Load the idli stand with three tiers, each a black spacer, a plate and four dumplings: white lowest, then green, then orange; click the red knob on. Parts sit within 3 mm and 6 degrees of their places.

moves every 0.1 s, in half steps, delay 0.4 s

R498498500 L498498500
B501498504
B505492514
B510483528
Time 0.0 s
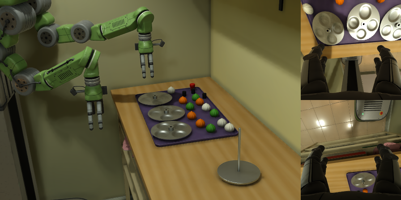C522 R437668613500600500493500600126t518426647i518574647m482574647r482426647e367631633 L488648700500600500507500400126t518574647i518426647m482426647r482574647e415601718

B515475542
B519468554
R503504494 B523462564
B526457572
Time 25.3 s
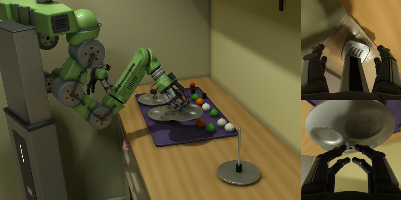C522 R527662626559573466550500587017t518483646i518517646m482510644r482491644e438666619 L426689735500600500583500444126t518574647i518426647m482426647r482574647e368652691

R575452429501512498500
R578460428498508499500
R578472428
R575482429
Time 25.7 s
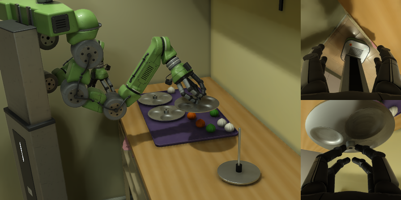C522 R542649612555573460558500582017t518483646i518517646m482510644r482491644e455658623 L426689735500600500583500444126t518574647i518426647m482426647r482574647e368652691

R563492441
R545496459
R525498479
hold
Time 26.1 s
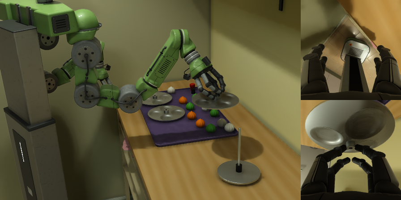C522 R558641597552574457563501578017t518483646i518517646m482510644r482491644e473651620 L426689735500600500583500444126t518574647i518426647m482426647r482574647e368652691

hold
R496498503501500498500
hold
hold
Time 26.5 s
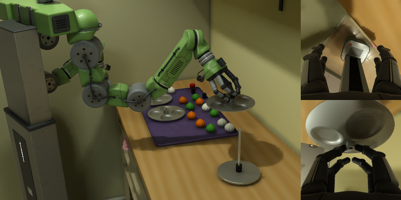C522 R568640588552574457563501578017t518483646i518517646m482510644r482491644e481648616 L426689734500600500583500444126t518574647i518426647m482426647r482574647e368652691

hold
hold
R495498502
hold
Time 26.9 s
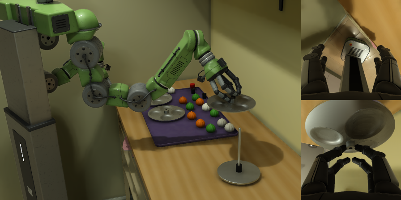C522 R569640588553573457563500578017t518483646i518517646m482510644r482491644e481649616 L426689734500600500583500444126t518574647i518426647m482426647r482574647e368652691

hold
hold
R496496485
R497496463
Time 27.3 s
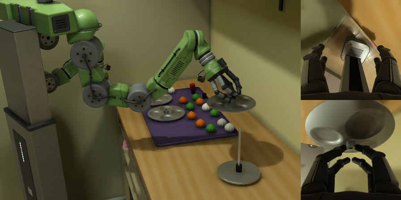C522 R569640588553573457563500578017t518483646i518517646m482510644r482491644e481649616 L426689734500600500583500444126t518574647i518426647m482426647r482574647e368652691

R497498435
R499498411
R499498394
R499498389
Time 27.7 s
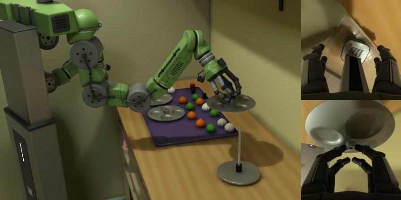C522 R569640587553573457563500578017t518483646i518517646m482510644r482491644e481649616 L426689734500600500583500444126t518574647i518426647m482426647r482574647e368652691

R497500402
R498500420
R498502444
R496508461
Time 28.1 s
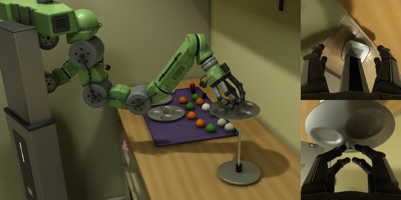C522 R569640570553573457563500578017t518483646i518517646m482510644r482491644e482648608 L426689734500600500583500444126t518574647i518426647m482426647r482574647e368652691

R496516480
R496520494 L497500501
R496520503
R496518503
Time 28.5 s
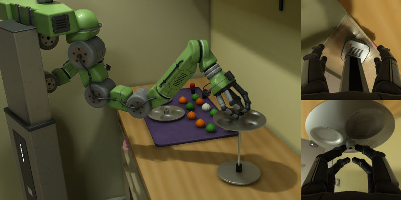C522 R569641553553573457563500578017t518483646i518517646m482510644r482491644e483648599 L426689734500600500583500444126t518574647i518426647m482426647r482574647e368652691

R497518501
R496524500
R496542500
R497560501
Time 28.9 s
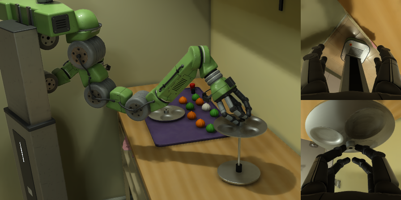C522 R569646550553573457563500578017t518483646i518517646m482510644r482491644e482650598 L426689734500600500583500444126t518574647i518426647m482426647r482574647e368652691

R497572501
R497576501
R497576501
R497576501
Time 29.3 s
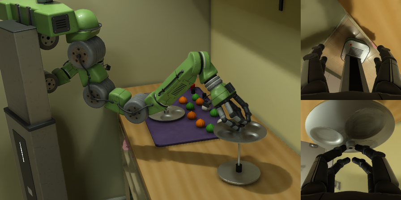C522 R569652550553573457563500578017t518483646i518517646m482510644r482491644e480654599 L426689734500600500583500444126t518574647i518426647m482426647r482574647e368652691

R497568501
R496560500
R496542500
R497524501t500504499i500493498
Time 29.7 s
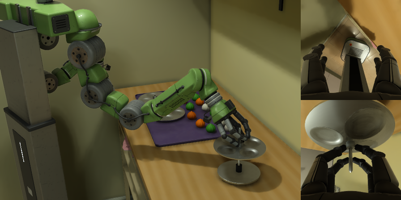C522 R569668550553573457563500578017t518483646i518517646m482510644r482491644e474661601 L426689734500600500583500444126t518574647i518426647m482426647r482574647e368652691

R497508501t500501500i500498499
Rt500499500i500501500m500501500r500499500
Rt500499500i500502500m500502500r500498500
Rt500498500i500502500m500503500r500497500
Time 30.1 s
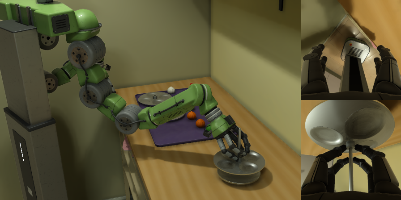C522 R569681550553573457563500578017t519483646i518517646m482510644r482491644e470666603 L426689734500600500583500444126t518574647i518426647m482426647r482574647e368652691

Rt500498500i500502500m500503500r500497500
Rt500495500i500505500m500508501r500492501
Rm500509502r500490502
Rm500509502r500491502
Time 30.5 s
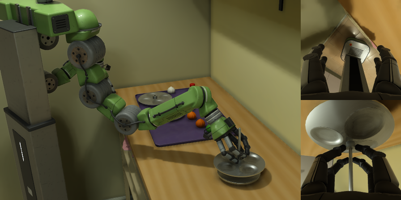C522 R569682550553573457563500578020t519481647i518518647m482511644r482490644e470666603 L426689734500600500583500444126t518574647i518426647m482426647r482574647e368652691

Ri500502500r500494502
Rm500504501r500496501
hold
hold
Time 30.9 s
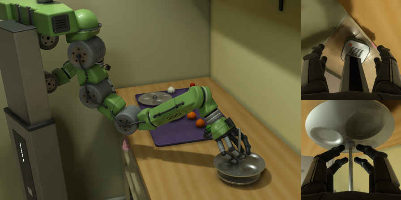C522 R569682550553573457563500578029t519477647i518522647m482517645r482483645e470666603 L426689734500600500583500444126t518574647i518426647m482426647r482574647e368652691

R495480502
R490462507
R472448522
R453446540
R445458561
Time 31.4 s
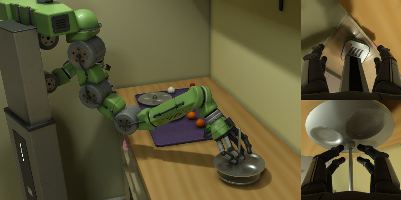C522 R569682550553573457563500578031t519476647i518524647m482523646r482477646e470666603 L426689734500600500583500444126t518574647i518426647m482426647r482574647e368652691

R449474576500498500500t500497500i500503500m500503500r500497500
R458488591497486501500t500492500i500508500m500509500r500491500
R464492600495472502500t500490500i500510500m500511500r500489500
R468496606493464501500r500492500
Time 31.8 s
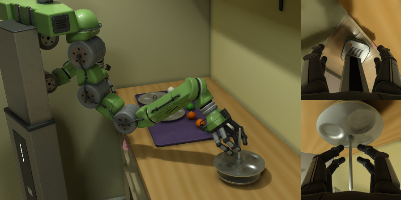C522 R564674554553573457563500578032t519476647i518524647m482524646r482476646e468666604 L426689734500600500583500444126t518574647i518426647m482426647r482574647e368652691

R473500611493460501500
R474502612493458501500
R476500612492458503500
R477500611492460503500
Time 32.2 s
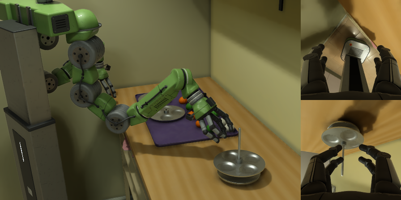C522 R556670572557572461555502583044t519469647i518530647m482530647r482470647e459669611 L426689735500600500583500444126t518574647i518426647m482426647r482574647e368652691

R478502613492460503500
R478502613491458505500
R478502613491458505500
R476502612493458506500
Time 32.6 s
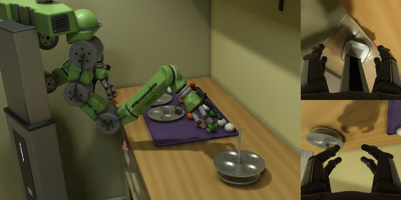C522 R551670595565571474530508595052t519466647i518534647m482535646r482466646e448671616 L426689735500600500583500444126t518574647i518426647m482426647r482574647e368652691

R476502612493458506500
R477500611492460507500
R477502611492460507500
R476502612492460507500
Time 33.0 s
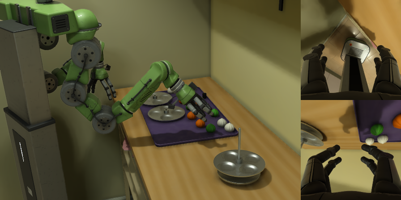C522 R547670618569571488502515599052t519466647i518534647m482535646r482466646e443672618 L426689735500600500583500444126t518574647i518426647m482426647r482574647e368652691

R478500613492458507500
R477500611491458509500
R477500611493460510500
R477502611493460510500
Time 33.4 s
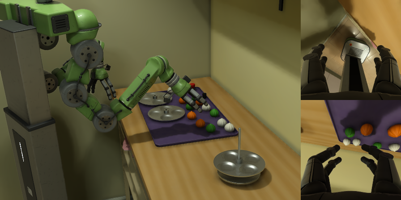C522 R542671641567574503474520594052t519466647i518534647m482535646r482466646e442671620 L426689735500600500583500444126t518574647i518426647m482426647r482574647e368652691

R477502611492460512500
R477500611492462512500
R477500611492462512500
R475500610492460512500
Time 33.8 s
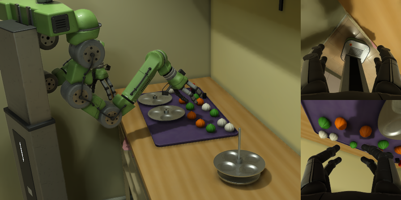C522 R538671665560579516448523582052t519466647i518534647m482535646r482466646e447668625 L426689735500600500583500444126t518574647i518426647m482426647r482574647e368652691

R476500608492460512500e535462552 Le500502500
R478498609491462514500
R478498609491464514500
R475502610493462514500
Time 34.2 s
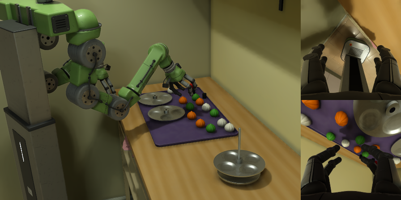C522 R533672688547585525426523563052t519466647i518534647m482535646r482466646e455664634 L426689735500600500583500444126t518574647i518426647m482426647r482574647e368652691

R477500611493462514500
R478500609492462516500
R478502609492464516500
R478506609492464516500
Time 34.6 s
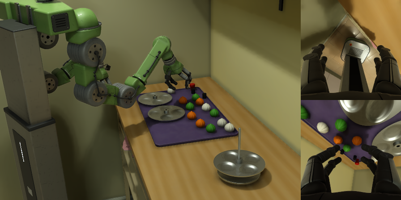C522 R528673711532590529410519539052t519466647i518534647m482535646r482466646e462656646 L426689735500600500583500444126t518574647i518426647m482426647r482574647e368652691

R479510607492466516500
R479518601496474514500
R481528588498484508500
R486534558
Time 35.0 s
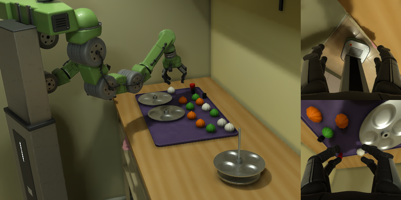C522 R523673734513595529401510513052t519466647i518534647m482535646r482466646e470645661 L426689735500600500583500444126t518574647i518426647m482426647r482574647e368652691

R495532529
R499522506503500499500
hold
R502500496
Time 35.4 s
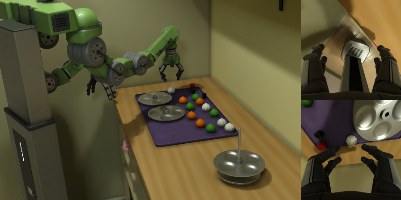C522 R518678755498597525400500494052t519466647i518534647m482535646r482466646e475631677 L426689735500600500583500444126t518574647i518426647m482426647r482574647e368652691

hold
hold
hold
hold
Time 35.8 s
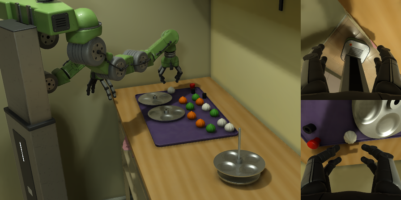C522 R517682759498597525400500493052t519466647i518534647m482535646r482466646e475630679 L425689735500600500583500444126t518574647i518426647m482426647r482574647e368652691

R500498496
R501498494
hold
hold
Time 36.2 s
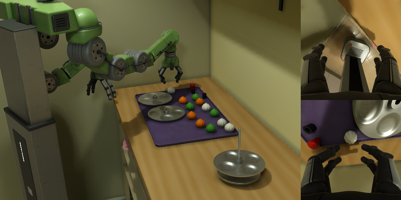C522 R517682759498597526400500493052t519466647i518534647m482535646r482466646e476630679 L425689735500600500583500444126t518574647i518426647m482426647r482574647e368652691

hold
R499512497e504516502
R499530497e504522502
R499546497e501520498
R499546497
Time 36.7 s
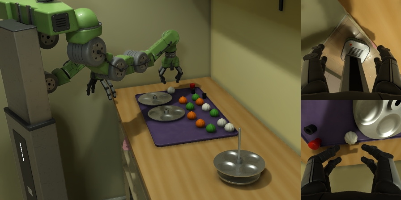C522 R518682759498597526400500493052t519466647i518534647m482535646r482466646e476630679 L425689735500600500583500444126t518574647i518426647m482426647r482574647e368652691

R498544495
R499528497
R499512497
hold
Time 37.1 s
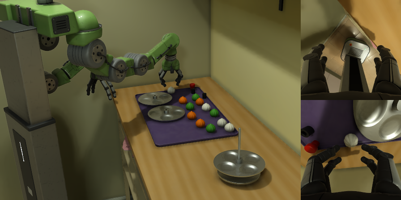C522 R518688759498597526400500493052t519466647i518534647m482535646r482466646e476634679 L426689735500600500583500444126t518574647i518426647m482426647r482574647e368653691

R499500497
hold
Rt500503500i500497500m500497500r500503500
Rt500508500i500492500m500492500r500508500
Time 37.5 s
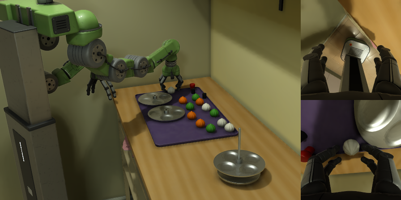C522 R518695759498597526400500493052t519466647i518534647m482535646r482466646e475636678 L426689735500600500583500444126t518574647i518426647m482426647r482574647e368653691

Rt500505500i500496500m500495500r500504500
Rt500504499i500494499m500494499r500506499
Rt500502500i500498500m500498500r500502500
Rt500505500i500495500m500496500r500505500
Rt500499500i500501500m500496500
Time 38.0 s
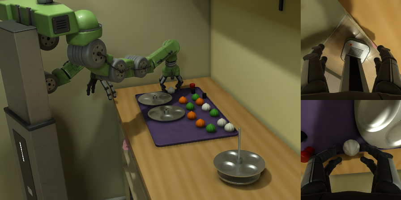C522 R518695759498597526400500493047t519469647i518532647m482532646r482468647e475636678 L426689735500600500583500444126t518574647i518426647m482426647r482574647e368653691

Rt500499500m500496500r500504500
Rt500503499i500495499
Rt500506499i500493499m500497499r500503499
R499494497
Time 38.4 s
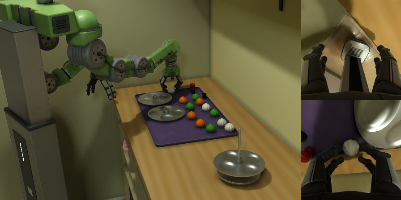C522 R518695759498597526400500493039t519473647i518528647m482527646r482474646e475636678 L425689735500600500583500444126t518574647i518426647m482426647r482574647e368653691

R499480497i500494499r500502499
R500462496
R502442481
R503430461
R505434436500504500500
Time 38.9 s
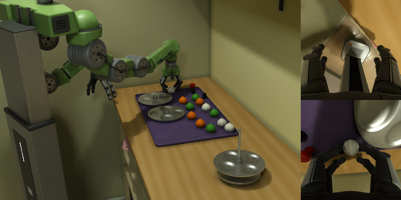C522 R518694758498597526400500493038t519474646i518528647m482522645r482478646e475636678 L426689735500600500583500444126t518574647i518426647m482426647r482574647e368653691

R511446415500510500500
R513462396499514502500
R516472386499518502500
R517482384497518501500
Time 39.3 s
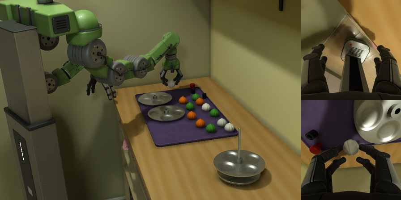C522 R518682754499597526400501493037t519474646i518527647m482522645r482479645e475636676 L425689735500600500583500444126t518574647i518426647m482426647r482574647e368653691

R517488382497520501500
R516490381497520501500
R516492381497520501500
R516492381497520501500
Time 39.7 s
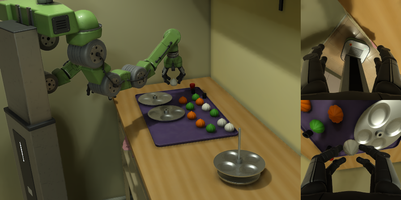C522 R521675733502596527400501504037t519474646i518527647m482522645r482479645e474643664 L426689735500600500583500444126t518574647i518426647m482426647r482574647e368653691

R517492382497520501500
R517492382499520502500
R516492381499518502500
R516490381497520501500
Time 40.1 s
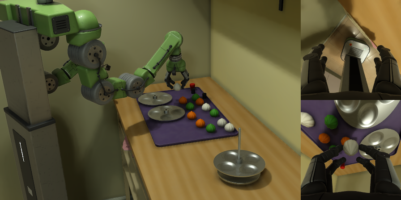C522 R525673710505596526402501518036t519474646i518527647m482522645r482479645e470648650 L426689735500600500583500444126t518574647i518426647m482426647r482574647e368653691

R516490381497520501500
R516492381497520501500t500504499i500494499m500499500r500501500
R516492381497520501500
R516492381497520501500
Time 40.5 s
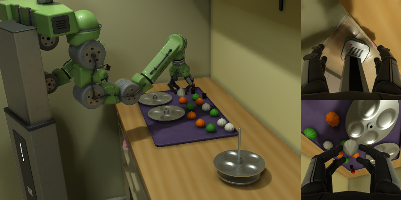C522 R528671686508596526405500531036t519474646i518526647m482522645r482479645e467650637 L426689735500600500583500444126t518574647i518426647m482426647r482574647e368653691

R516490381497520501500
R516492381498520499500
R515490383498520499500
R515490383498520499500
